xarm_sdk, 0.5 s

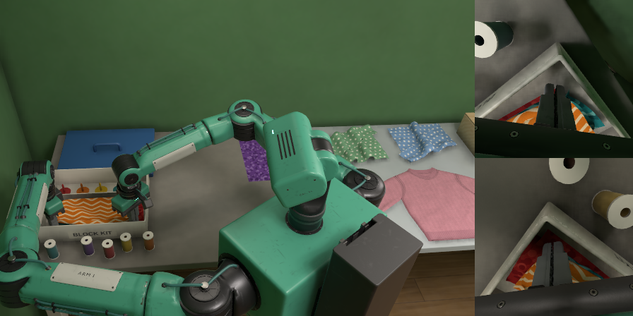R 573 145 38, 1 0 -100, -23 97 0, 2. L 708 343 40, 1 -1 -100, 99 13 1, 2. Base. Camera -326 565 1136, 55 -52 -66, -65 -76 5
right.set_servo_cartesian([572.9, 145.5, 37.8, 179.9, 0.3, -166.5])
right.set_gripper_position(12)
left.set_servo_cartesian([708.3, 343.4, 40.2, 179.6, 0.4, 97.5])
left.set_gripper_position(12)
base.move(0.0, 0.0, 0.0)

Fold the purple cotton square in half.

right.set_servo_cartesian([572.7, 145.4, 38.6, 180.0, 0.2, -166.5])
right.set_gripper_position(118)
left.set_servo_cartesian([708.3, 343.3, 40.6, 179.3, 0.2, 97.5])
left.set_gripper_position(116)
base.move(-0.1, 0.1, 0.0)
